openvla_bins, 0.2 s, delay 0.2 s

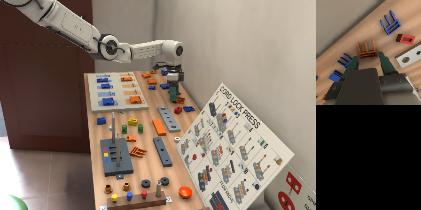R 78 -47 1473, 4 89 45, -19 45 -87, 63. Base. Camera 681, 6 -88 -47

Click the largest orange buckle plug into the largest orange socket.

128 133 130 129 124 140 171 128 128 128
